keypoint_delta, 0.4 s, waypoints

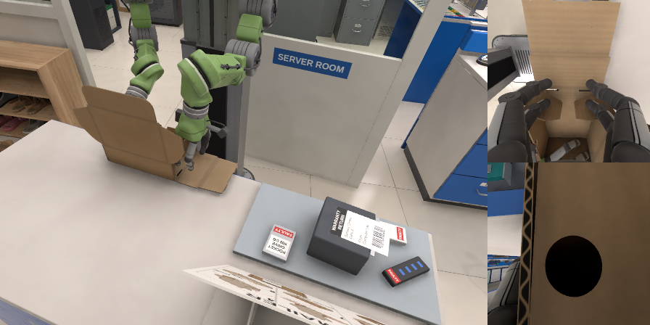R -337 535 619, -28 54 -80, 93 -5 -36, 3, tips 18 -14 145, 18 5 144, -18 6 146, -18 -13 145. L -115 525 582, -15 99 5, -34 0 -94, 51, tips 19 34 147, 18 -34 146, -18 -38 147, -18 37 147. Base. Camera 573, 4 68 73, 100 -6 0

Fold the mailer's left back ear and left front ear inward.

R501506501502496497494496499t500523488i500471481m500462472r500536477 L492500505502500494506500502t500500500i500500500m500504500r500497500 B500500500
